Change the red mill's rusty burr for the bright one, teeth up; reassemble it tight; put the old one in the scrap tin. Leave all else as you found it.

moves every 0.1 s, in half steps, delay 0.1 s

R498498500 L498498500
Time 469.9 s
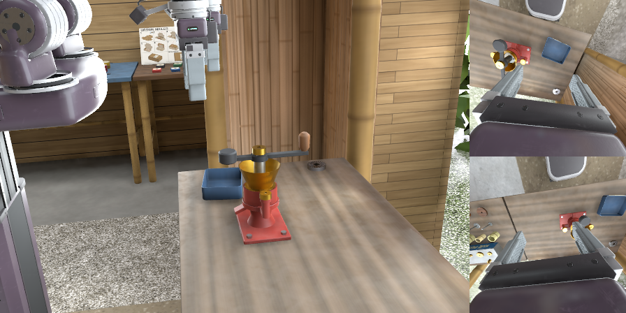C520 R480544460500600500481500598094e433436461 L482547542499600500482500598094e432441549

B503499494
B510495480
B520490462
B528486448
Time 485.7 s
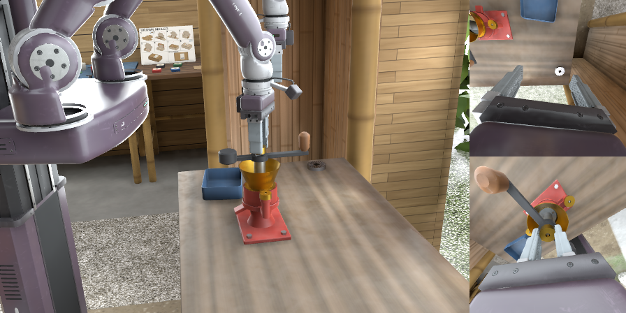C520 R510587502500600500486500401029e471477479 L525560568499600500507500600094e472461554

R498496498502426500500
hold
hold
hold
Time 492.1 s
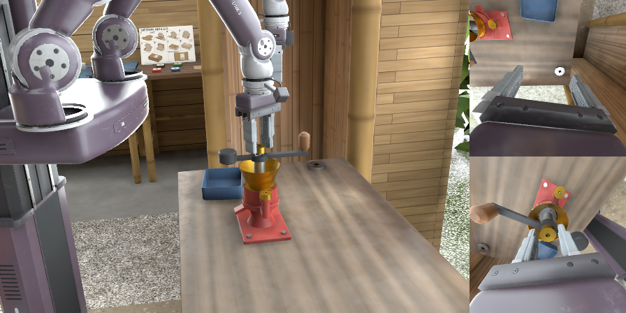C520 R510587502500600501413500451041e471477479 L525560568499600500507500600094e471461554

R498498498500622502500
R498500498500622502500
R498500498500622502500
R498498498498622500500
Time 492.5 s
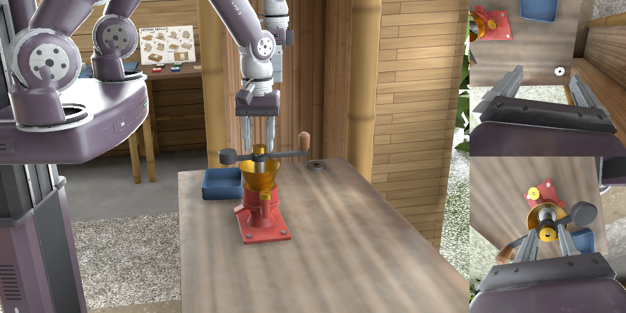C520 R510587502500600501407500537041e471477479 L525560568499600500507500600094e471461554

R498498498498624500500
R498498498500622500500
R498498498500622500500
R498498498500622500500
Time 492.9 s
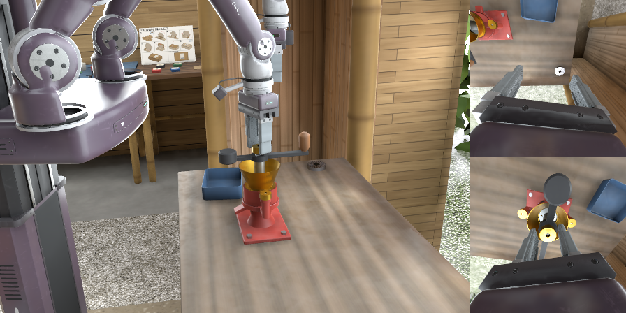C520 R510587502500600500461500592041e471477479 L525560568499600500507500600094e471461554

R498498498500624500500
R498498498500622500500
R498498500500622500500
R498498500500622500500
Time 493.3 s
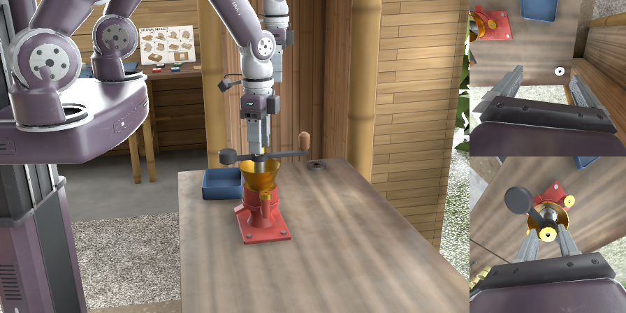C520 R511587502500600500548500588041e471477479 L525560568499600500507500600094e471461554

R496498498500624500500
R496500498500622500500
R498500498500622500500
R498498498500606500484
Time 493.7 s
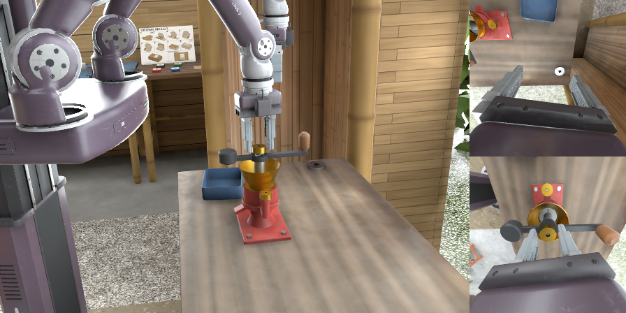C520 R510587502500600500600500507041e471477479 L525560568499600500507500600094e471461554

R498498498500524500500
R498498498500432500500
R498498498502386498500
R498498498502378498500
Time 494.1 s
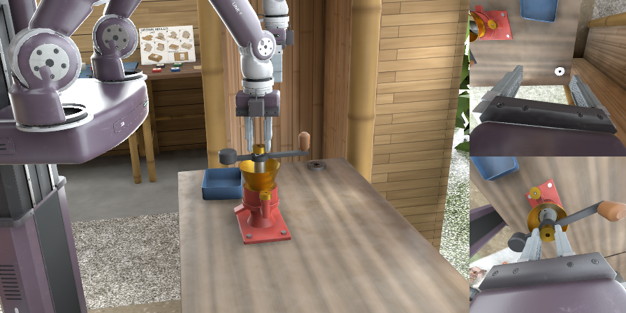C520 R510587502500600500600500509030e471477479 L525560568499600500507500600094e471461554

R498498498500376500500
R498498498500376500500
R498498498500378498500
R498498498500378498500
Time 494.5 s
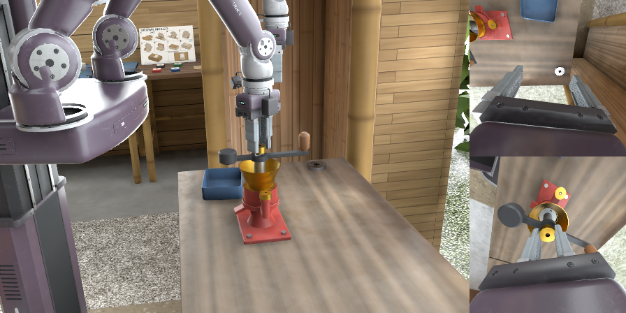C520 R510587502500600500564500577030e471477479 L525560568499600500507500600094e471461554

R498498498502378500500
R498498498502378500500
R498498498502376498500
R498498498502376498500
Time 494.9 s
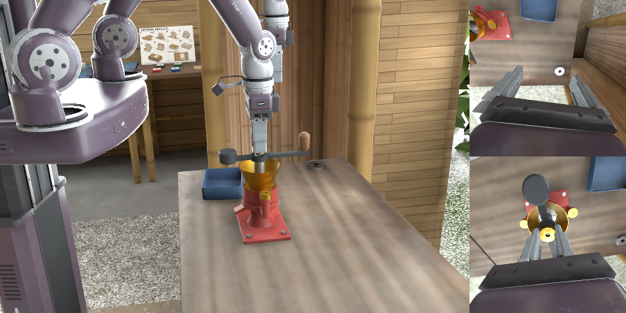C520 R510587502500600500470500595030e471477479 L525560568499600500507500600094e471461554

R498498498500378498500
R498498498500378500500
R498496498500378500500
R498496498502376498500
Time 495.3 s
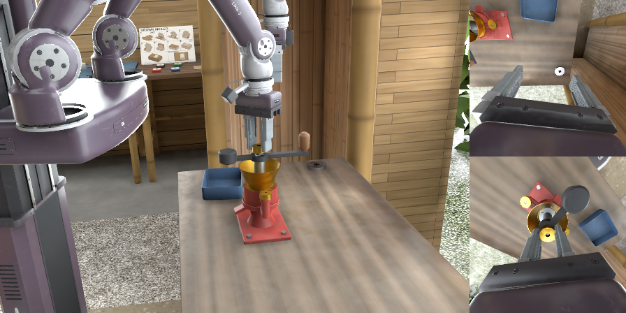C520 R510587502500600500407500536030e470477479 L525560568499600500507500600094e471461554

R498496498502378498500
R498496498500378498500
R498496498500376498500
R498496498500376498500
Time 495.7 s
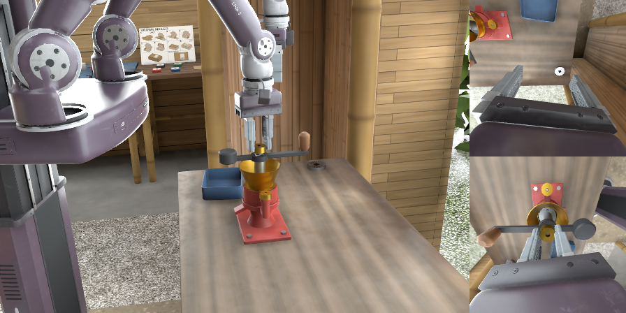C520 R510587502500600500414500449030e470477479 L525560568499600500507500600094e471461554

R498496498502378498500
R498496498502378500500
R498496498502378498500
R498496498502384498500
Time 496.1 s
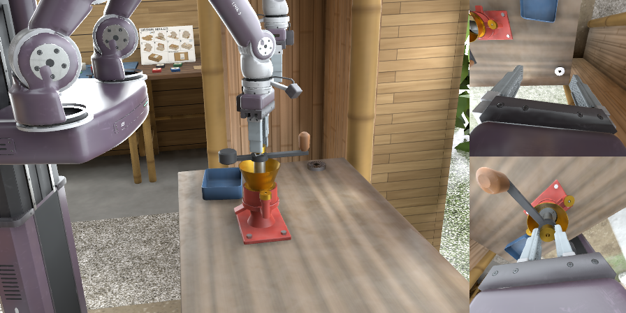C520 R510587502500600500475500403030e470478479 L525560568499600500507500600094e471461554

R498496498500426500500
R498496498500472500500
hold
hold
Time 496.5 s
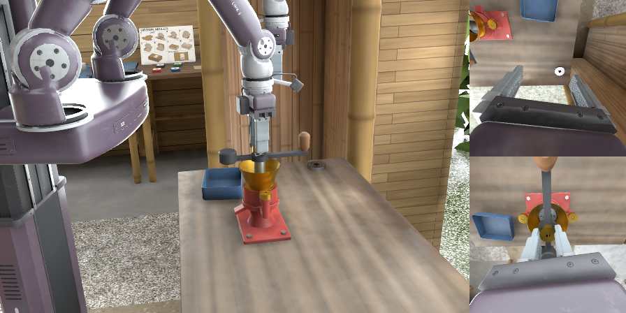C520 R510587502500600500530500405029e470477479 L525560568499600500507500600094e471461554

R498496498500550500511
R498496498500600500500
R498498498500622500500
R496500498500622500500
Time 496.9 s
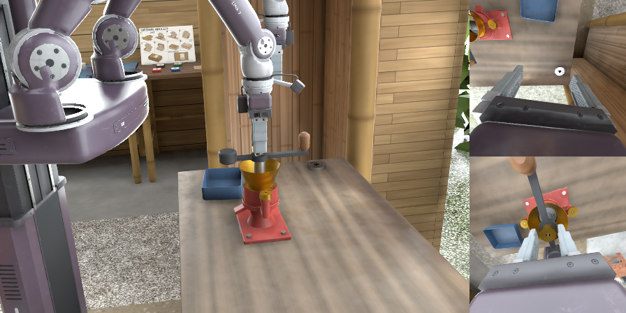C520 R511586502500600500484500401040e470477479 L525560568499600500507500600094e471461554

R498500498500622500500
R498498498500624500500
R498498498500624502500
R496498498500622502500
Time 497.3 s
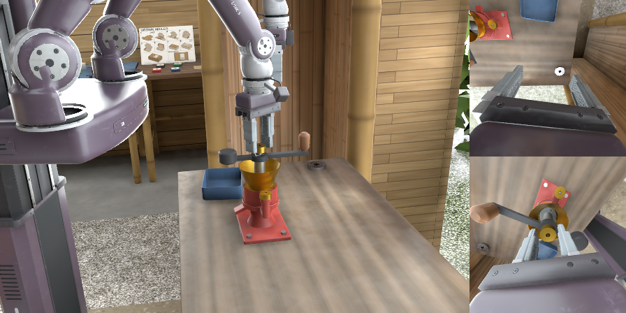C520 R511586502500600501413501451040e470477478 L525560568499600500507500600094e471461554

R498500498498622500500
R498500498498622500500
R498498498500622500500
R498498498500622500500
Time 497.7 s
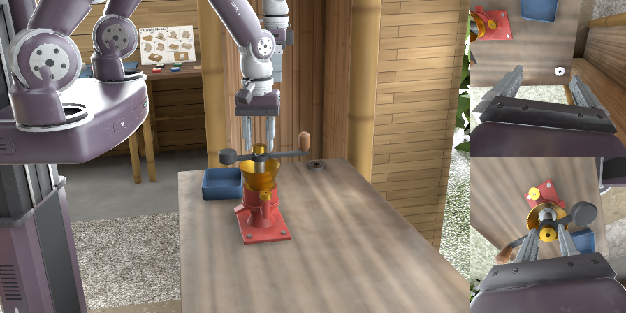C520 R510587502500600500407500537040e470477479 L525560568499600500507500600094e471461554

R498498498500624500500e506496502 Le502504500
R496498498500622502500
R496498498500622502500
R498500498500622500500
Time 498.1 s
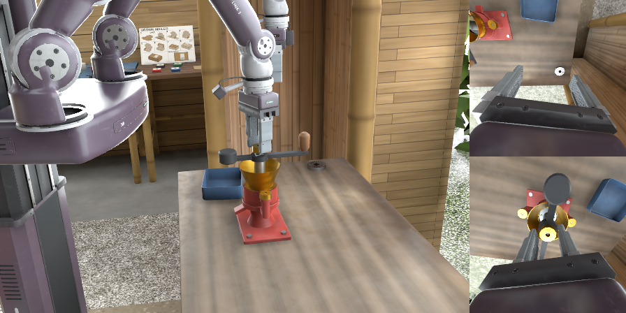C520 R510586502500600500471500596040e471477479 L525560568499600500507500600094e471461554

R498500498500622500500
R498498498500622500500
R498498498500624500500
R498498498500622500500
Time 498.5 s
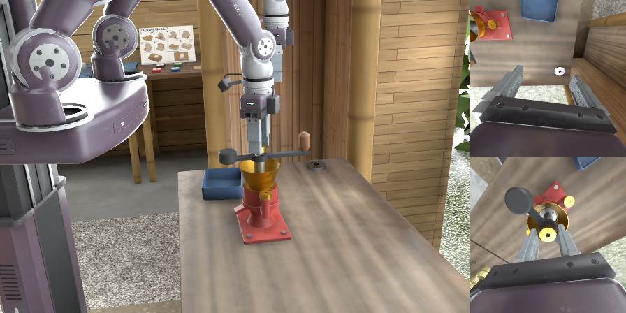C520 R510587502500600500557500582040e471477479 L525560568499600500507500600094e471461554

R498498498500622500500
R498498498500622500500
R498498498500622500500
R498498498500606500485
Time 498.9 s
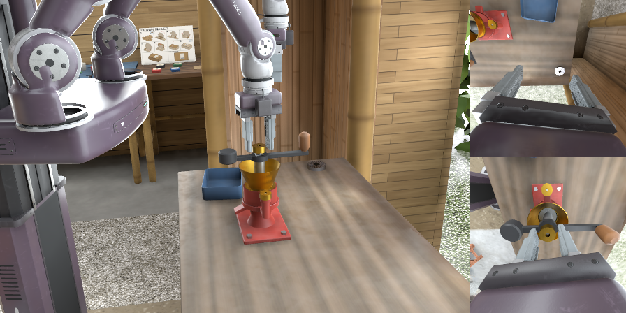C520 R510587502500600500600500507040e471477479 L525560568499600500507500600094e471461554

R498498498500524500500
R498498498500434500500
R498498498500386498500
R498498498500376498500
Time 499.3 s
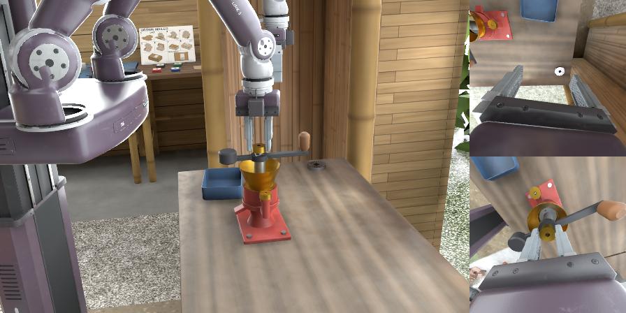C520 R510587502500600500600500508031e471477479 L525560568499600500507500600094e471461554

R498498498500376500493
R498498498502378500504
R496498498502378500500
R496496498500378500500
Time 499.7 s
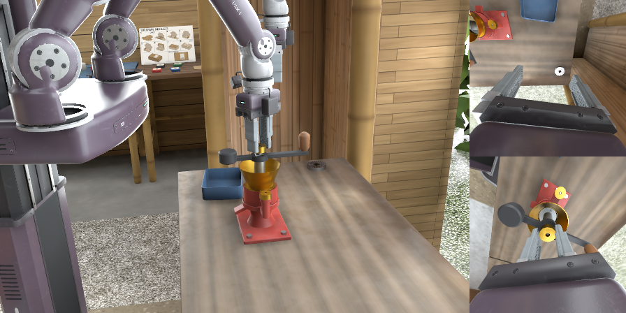C520 R511587502500600500564500577031e471477479 L525560568499600500507500600094e471461554

R496496498500376498500
R496496498502376498500
R496496498502378500500
R496496498500378500500
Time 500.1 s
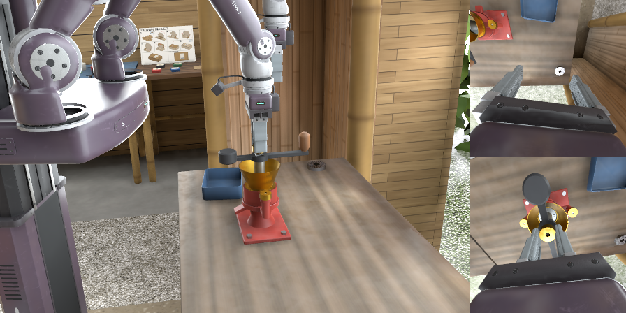C520 R511586502500600500469500595031e470477479 L525560568499600500507500600094e471461554

R496496496500378500500
R496496496500376500500
R496496496500378500500
R498496496500378500500
